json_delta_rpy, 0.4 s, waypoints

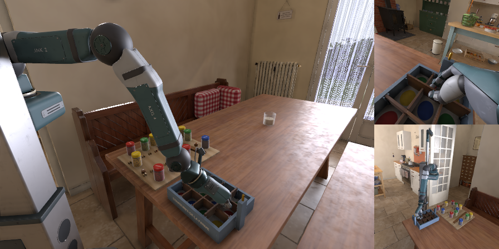R -30 -629 799, 38 -28 -88, -72 -69 -9, 0, tips 16 38 124, 24 54 125, 6 52 124. Base. Camera -525 -481 1303, 92 -6 -39, -7 -100 -2

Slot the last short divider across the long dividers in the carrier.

{"arm": {"position": {"x": 2.3, "y": 0.9, "z": -12.6}, "rotation": {"roll": -4.8, "pitch": 4.0, "yaw": 3.4}, "thumb": {"thumb_x": 0.7, "thumb_y": 12.7, "thumb_z": -4.5}, "index": {"index_x": -1.2, "index_y": -4.8, "index_z": -1.8}, "middle": {"middle_x": -0.7, "middle_y": -4.4, "middle_z": -2.3}}, "base": {"forward": 0.3, "left": 0.0, "turn_left": 0.0}}
